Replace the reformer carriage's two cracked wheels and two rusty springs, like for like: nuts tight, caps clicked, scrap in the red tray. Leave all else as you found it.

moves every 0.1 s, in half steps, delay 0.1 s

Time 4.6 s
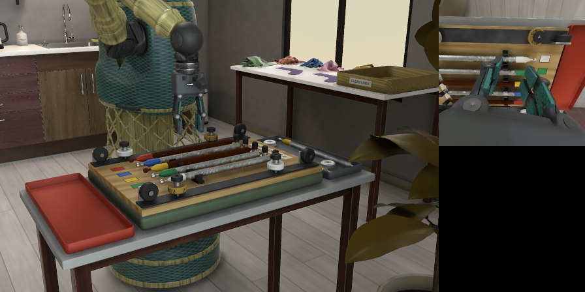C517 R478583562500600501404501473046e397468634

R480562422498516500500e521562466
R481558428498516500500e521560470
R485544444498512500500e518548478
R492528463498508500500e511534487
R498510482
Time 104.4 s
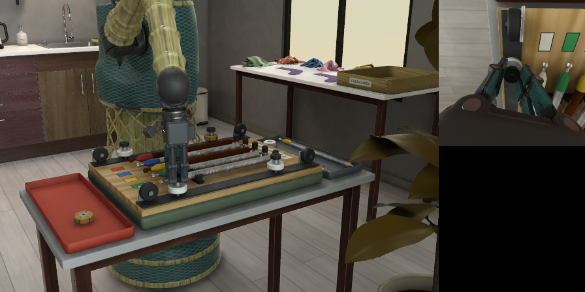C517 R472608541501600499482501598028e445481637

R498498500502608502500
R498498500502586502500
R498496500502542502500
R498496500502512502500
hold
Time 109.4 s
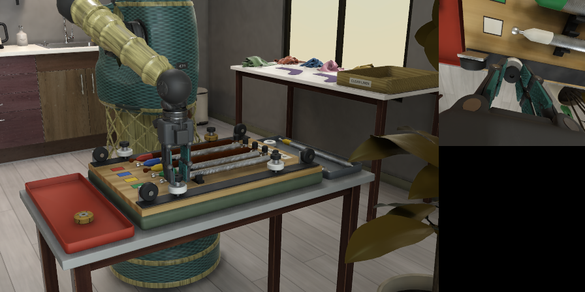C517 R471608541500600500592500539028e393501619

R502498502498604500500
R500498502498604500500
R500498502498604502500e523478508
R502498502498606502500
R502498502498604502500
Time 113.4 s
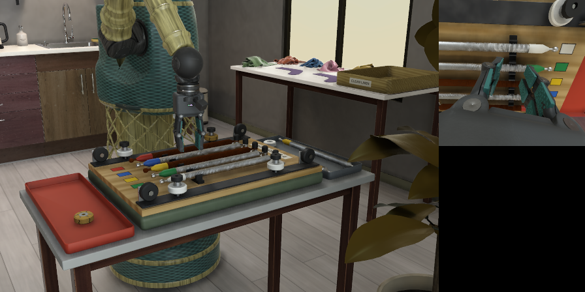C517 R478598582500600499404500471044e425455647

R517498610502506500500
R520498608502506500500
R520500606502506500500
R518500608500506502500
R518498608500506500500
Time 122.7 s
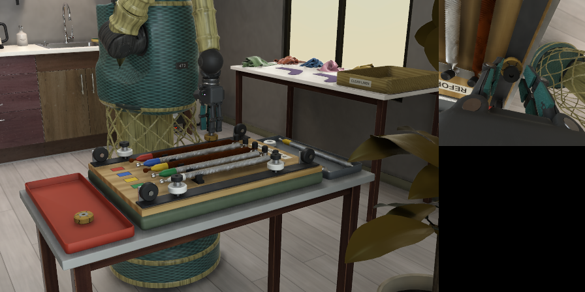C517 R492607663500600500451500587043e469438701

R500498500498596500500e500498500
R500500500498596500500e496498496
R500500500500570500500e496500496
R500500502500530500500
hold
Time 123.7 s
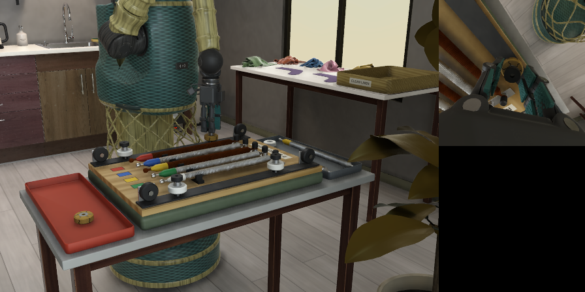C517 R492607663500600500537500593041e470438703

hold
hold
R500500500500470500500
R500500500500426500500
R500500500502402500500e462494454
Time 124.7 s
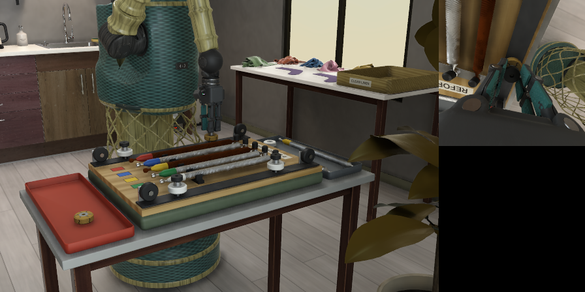C517 R492607663500600499435501576028e459437690

R500500500502394502500
R498500500502392502500e457508448
R498500500502394502500
R498500500502394502500
R498500500502394502500
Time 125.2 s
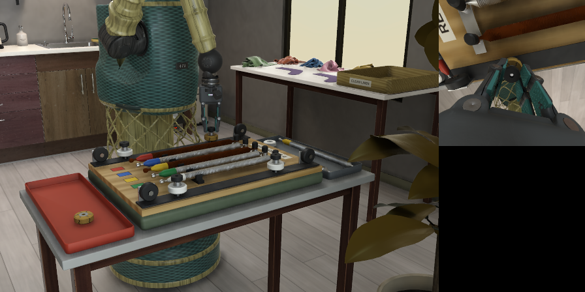C517 R492607663501600499401501484028e449438678

R498500500502392502500e448522437
R498500500502394502500e444526432
R498500500502394502500e441532430
R498500500500394502500e439538430
R498500500500394502500
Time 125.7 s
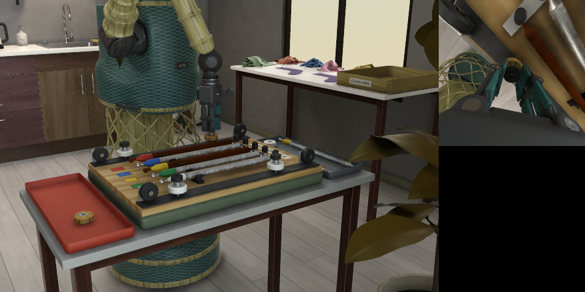C517 R492607663501600500463500407028e435443662

R500502500500394502500
R500502500500394502500e451546445
R500502500500392502500
R498502500500392502500e458544454
R500500500500392502500
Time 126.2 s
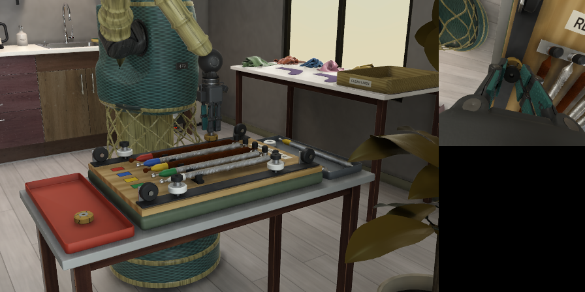C517 R492607663501600500560500420028e419455646

R500500500500394502500e467540463
R500500500500396502500
R500500500500396502500e476534474
R500500500500396502500
R500502500500398502500e482530478
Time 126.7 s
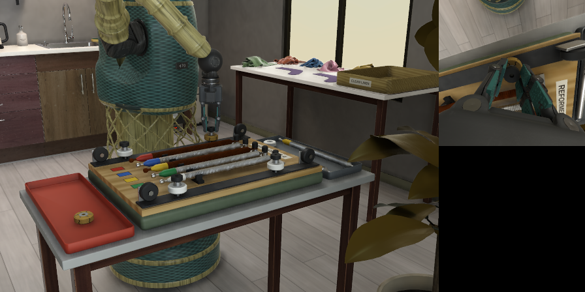C517 R491607663500600500600500509028e409466636

R500502500500418502500
R500502500500458502500
hold
hold
R500502500500502502514
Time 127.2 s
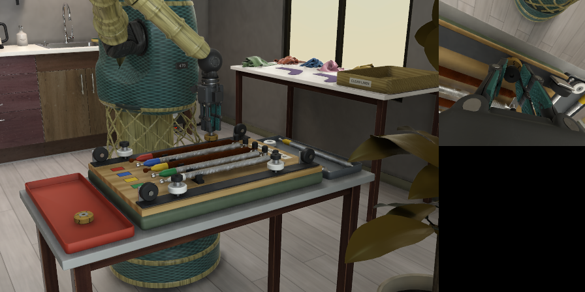C517 R491607663501600500578499563028e406470632

hold
hold
hold
R502498502500506500500
R502498502500540500500
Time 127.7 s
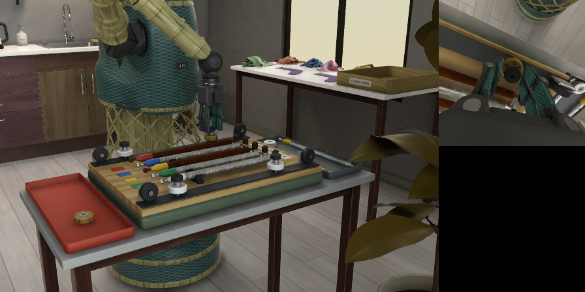C517 R491607663500600500578500562042e406470632

R500500500500580500500e517478516
R500500502498598500500e520474520
R500500502498602502500
R500498500500604500500e528466527
R500498500500606500500
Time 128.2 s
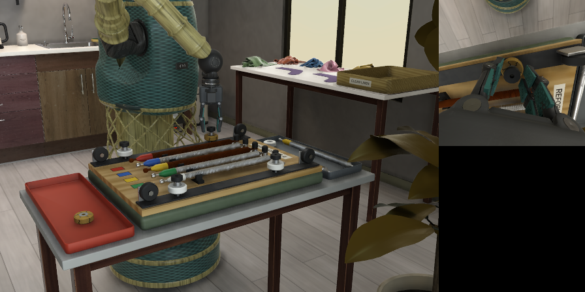C517 R491607663500600500600500497043e411464637

R500500502500608500500e531464533
R502498500498608500500
R500498500498608500500e540460542
R500498502500606500500
R500500502500606500500
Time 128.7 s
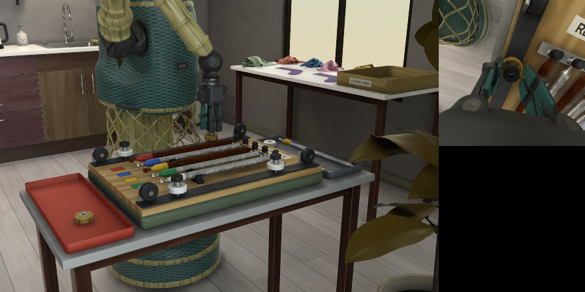C517 R492607663500600500549500413043e420454647

R500500500500608500500e555460558
R500498500500606500500
R500498500500606502500e554466560
R500500500498608502500e556472562
R500500500498608500500
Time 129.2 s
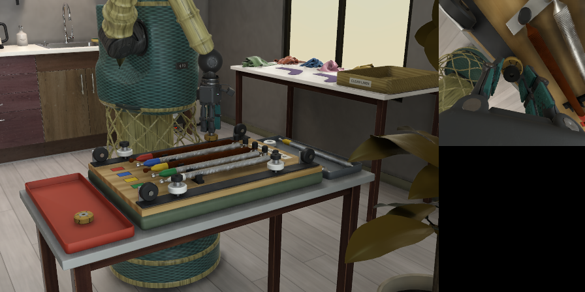C517 R491607663500600500451500413043e435443662

R500500502500606500500
R500498500500606500500
R500500500498606500500
R500500502498606500500
R500498502500606500500e536494540
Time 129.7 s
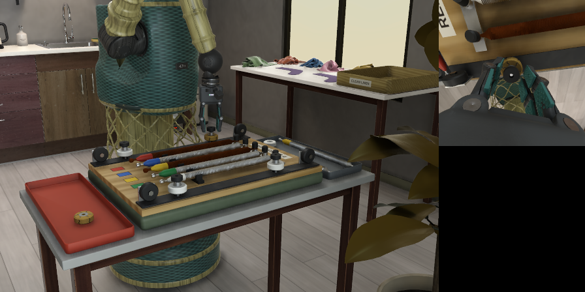C517 R491607663500600500400500497042e449438679

R500498500500606500500
R500500500500608500500
R500500500500608500500e532500539
R500500500500606500500
R500500500500604500500e534502540
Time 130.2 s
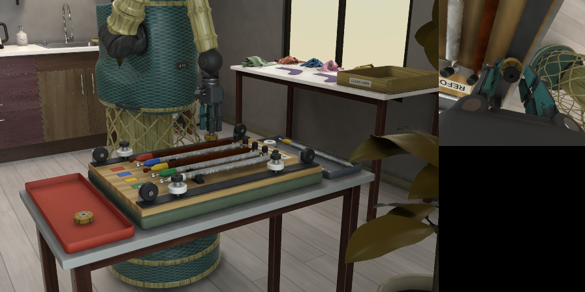C517 R492607663500600500447500584042e459437690

R500500500498606502500e534502542
R502500502498604502500
R500498502500574500500
R500498500500530500500
hold
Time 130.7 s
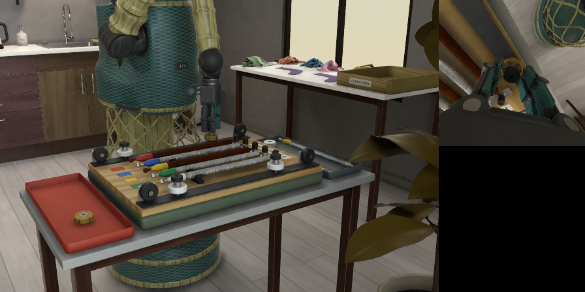C517 R492607663500600500535500594042e468437700

hold
R500500502500500500460
R500500502500500500460
R500500500500500500461
hold
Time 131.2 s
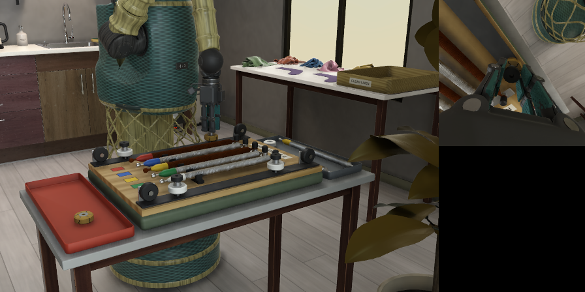C517 R491607663500600500537500593029e468438701

R500500500500498500500
R500500500500466500500
R500500500500424500500
R500500500502400498500
R500500500502392500500
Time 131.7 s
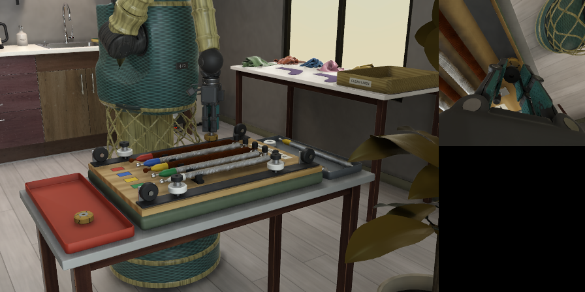C517 R491607663499600500510500599028e466437698

R500500500502392500500
R500500500502392500500
R500500500502394500500e459502450
R500500502502394500500
R500500502504394500500
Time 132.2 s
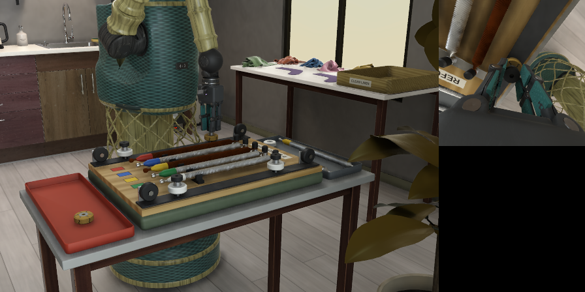C517 R492607663500600499420501559028e456437687

R500500502504394502500
R500500502502394502500e453512441
R500500502502392502500
R498500502504392502500
R498500502502394504500
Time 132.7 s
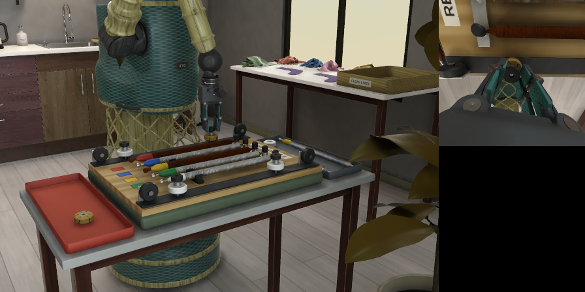C517 R492607663501600499408501462028e445439673

R498500502502394502500e442530434
R498500502502394502500
R498500502500394502500e440540432
R498500502500394502500
R498500500500394502500
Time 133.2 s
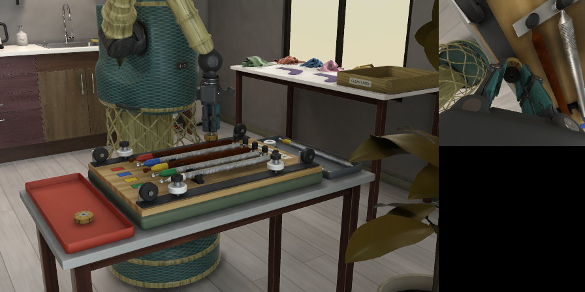C517 R492607663501600500485500401028e429446656

R498500500500394502500e451546445
R498500500500394502500
R498500500500394502500e462544458
R498500500500394502500
R498500500500394502500e469540467
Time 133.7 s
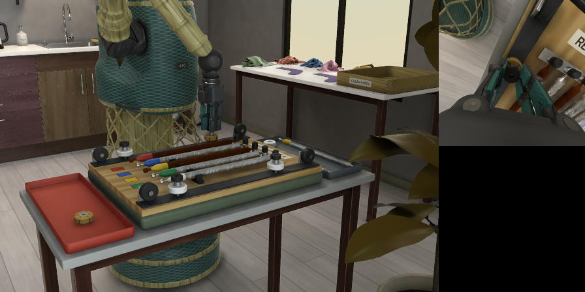C517 R492607663501600500577500436028e415458642

R500500498500394502500
R500500498500396502500e476534474
R500500498500398502500
R500500498500398502500e482530480
R500500498500422502500
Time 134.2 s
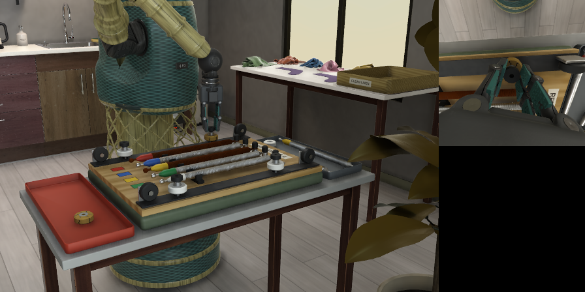C517 R491607663501600500595500530028e407468634

R502500498500462502500
hold
hold
R500500500500500500500
hold
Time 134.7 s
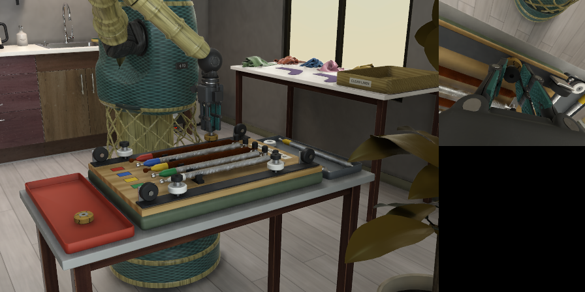C517 R491607663500600500578500562028e405471632

hold
hold
R500500500500500500500
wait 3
R500500500500500500514
hold
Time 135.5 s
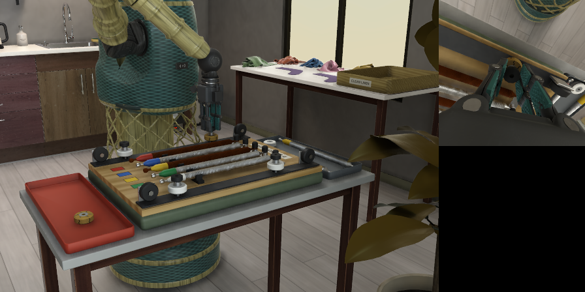C517 R491607663501600500578499563028e405471632

hold
hold
hold
R500500500500526502500
R502500500500562502500e517484512
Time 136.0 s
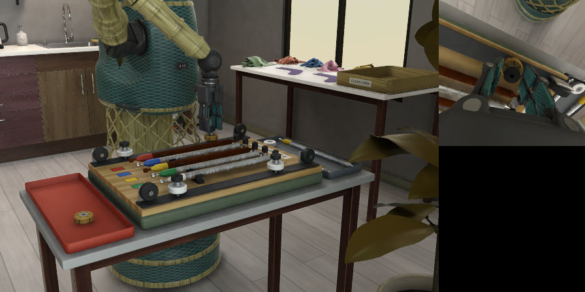C517 R491607663501600500579500561043e405471632

R502500500500582500500
R502500502500592500500e520474518
R500500502498600500500
R500498500498604500500e528466527
R500498500500608500500
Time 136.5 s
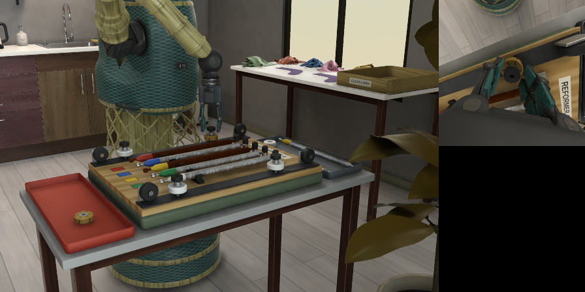C517 R491607663500600500598500481043e411464637

R500500500500608500500e531466531
R500500500500606500500
R500498502500608502500e540460542
R500498502498608502500
R500500502498606500500e549458551
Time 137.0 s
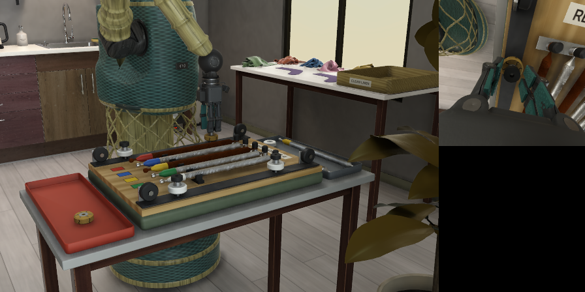C517 R491607663500600500535500406043e420454646

R502498500500608500500
R500498500500608500500
R500500500498606500500
R500500502498606500500e556470562
R500498500500606500500
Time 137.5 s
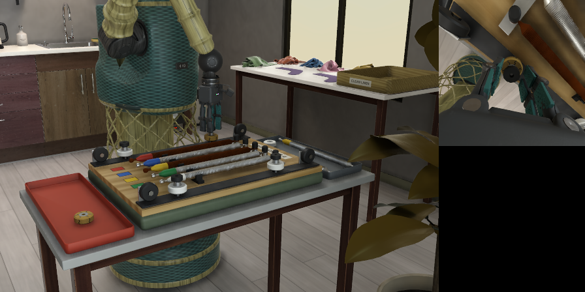C517 R492607663500600500438500422043e435443663

R498500500500608500500
R500500500500608500500
R502498502498606502500
R500498500498606502500e542490548
R500500500500608500500
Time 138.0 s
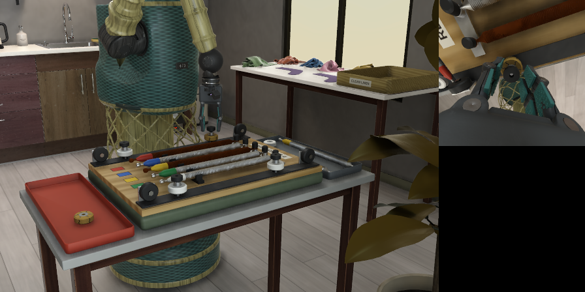C517 R492607663499600500401499513043e449438678

R500500500500606498500
R500500500498606500500
R500500502498606500500
R500500502500606500500
R500500500500606500500e531502537
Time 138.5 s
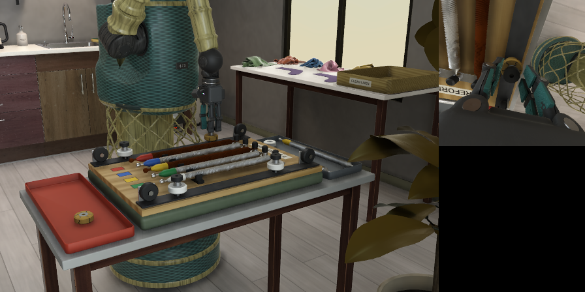C517 R492607663500600500460500592043e459436690

R500498500500606500500
R500498502500598500500
R500500500500562500500
hold
R500500500
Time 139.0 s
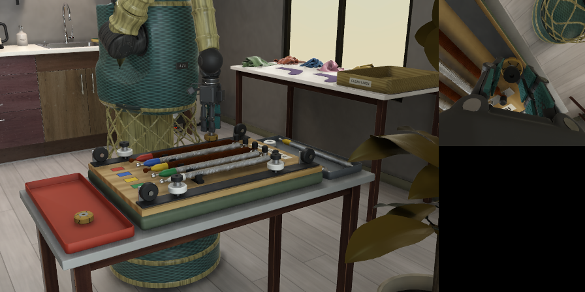C517 R492607663500600500538500593043e467437700

hold
hold
hold
R500500500500500500460
R500500500500500500460
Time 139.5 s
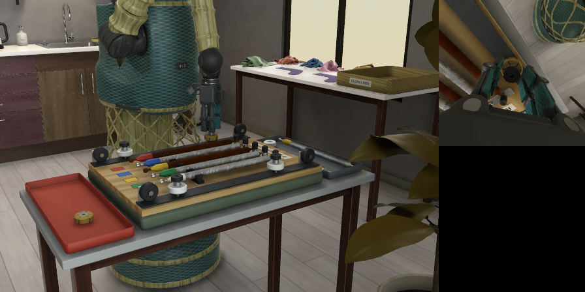C517 R492607663500600500537500593043e467437700

R500500500498500500460
R500500500498500500471
R500500500500500500500
hold
R500500500500478500500
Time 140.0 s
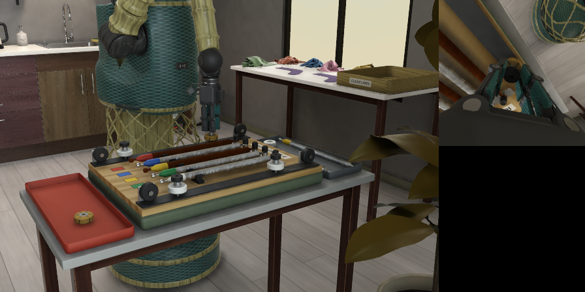C517 R492607663500600500537500593028e467437700

R500500500500436500500
R500500500500408500500e469496463
R500500500500400500500
R500500500500400500500
R500500500502400500500
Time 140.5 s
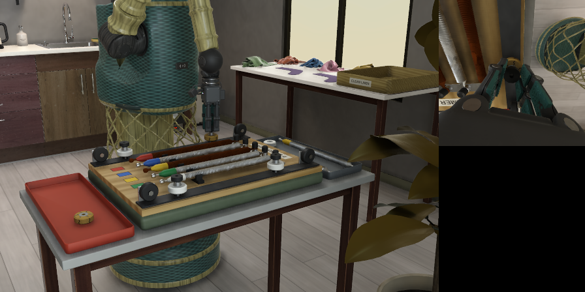C517 R492607663500600500468500595028e462436693

R500500500502400500500e464502456
R500500500502400500500
R500500502502402500500e460504454
R500500502502402502500
R498500502502400502500e457510448
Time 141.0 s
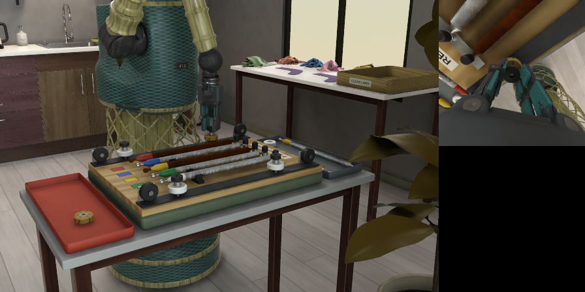C517 R492607663500600499404500528028e453437683

R498500502502400502500
R498500502502400502500
R498500502502400502500
R498500502502400502500e446524436
R498500502502400502500
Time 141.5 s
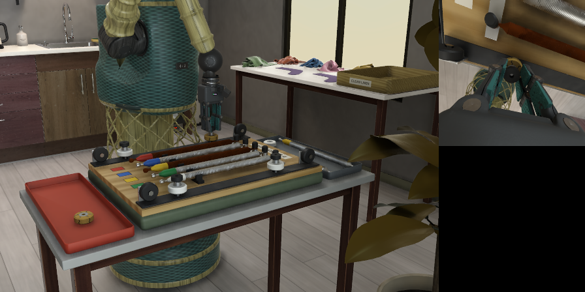C517 R492607663501600499422500437028e441440670

R498500502502402502500e442534434
R498500502502400502500
R498500502502400502500e444542436
R498500500500400502500e448544441
R498500500500416502500
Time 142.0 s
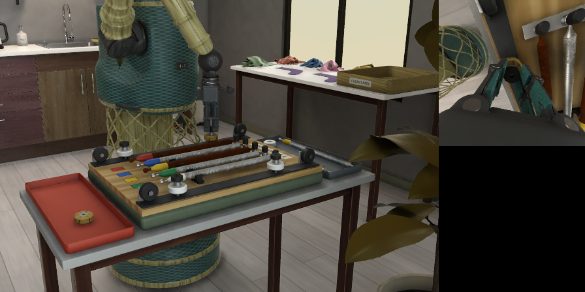C517 R492607663501600500507500400028e426448653

R498500500500444502500
R498498500500464502500
R498496500500470502500e481514484
R498496500500478500500
R498498500500490500500
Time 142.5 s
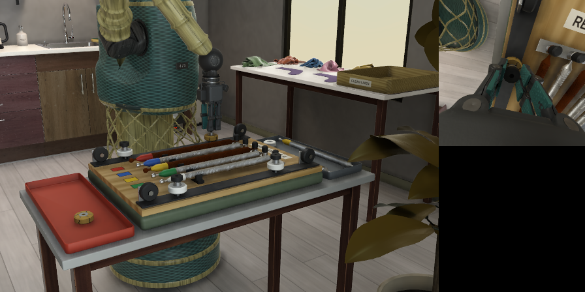C517 R492606663500600500552500414028e418455645

hold
hold
R500482500
R502466500
R514464501
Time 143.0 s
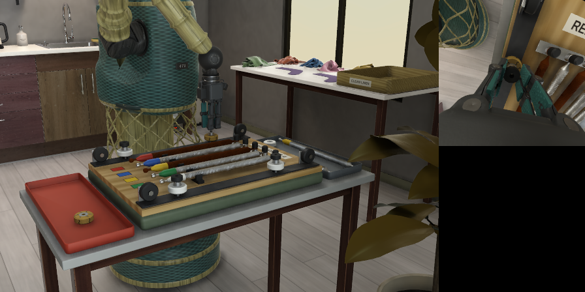C517 R492603663500600500554500416028e416455645

R532474501
R558488502
R578498502e555520497
R592500501
R599502500
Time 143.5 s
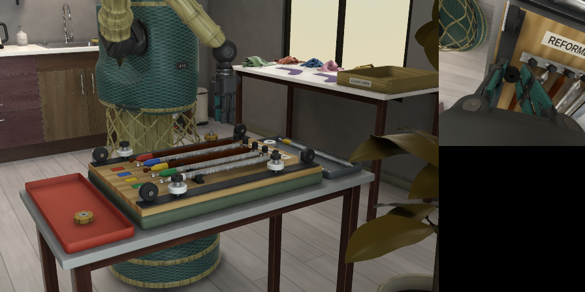C517 R506599663499600500554500416028e421455646

R592506501
R578518502
R552542501e557538495
R528564501
R510566499
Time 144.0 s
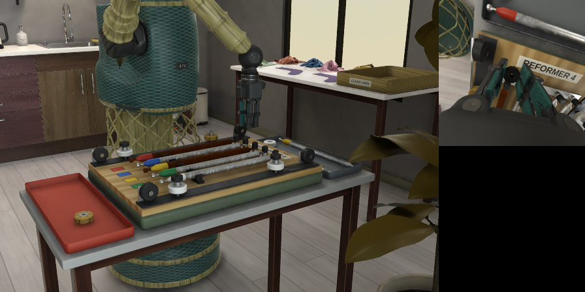C517 R526606664499600500554500416028e440463646

R502556500
R498544502
R498532500
R498518500
hold
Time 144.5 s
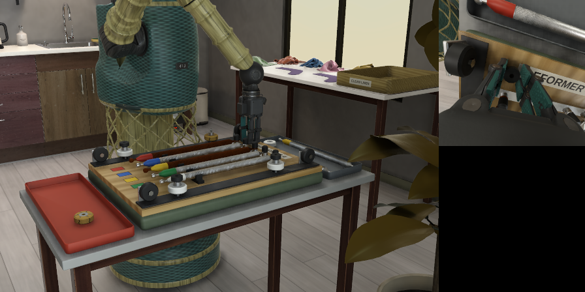C517 R527618663500600500554500416028e449470646

hold
hold
R500500502500500500514
hold
hold
hold
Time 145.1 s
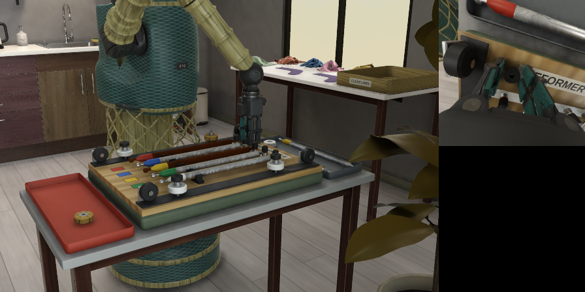C517 R527619664500600500554500416043e449470646

R500490500e491502493
R500472500
R500450500
R500430500
R494428501500500500493
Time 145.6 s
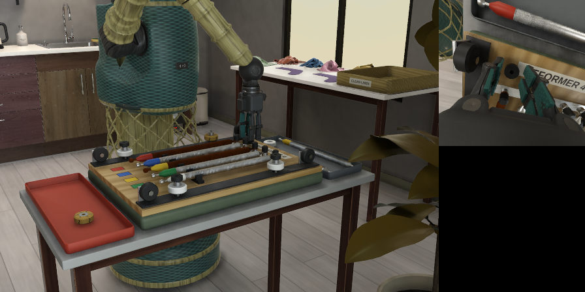C517 R527613663500600500554500416043e446468646

R478442502e452470501
R456464502
R431484503502500502500
R415496506
R405500507
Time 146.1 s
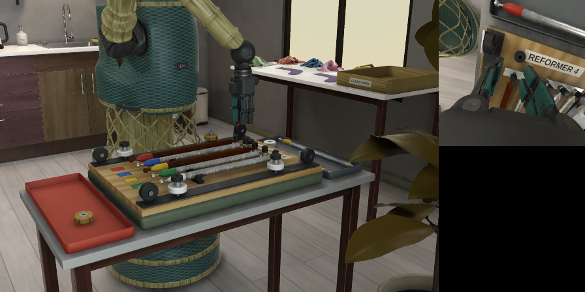C517 R517600664500600500554500416042e432459646

R409502505e438480498
R427504505e448488495
R451516503e476498496
R476536502e511510495
R492546501e529516493
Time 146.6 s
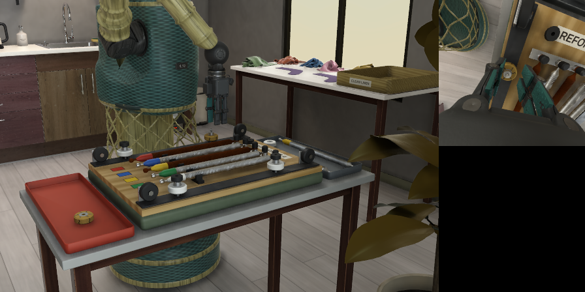C517 R496601665500600500553500416036e418454646

R498542502e533516493
R500528500
hold
hold
R500498502500500500465
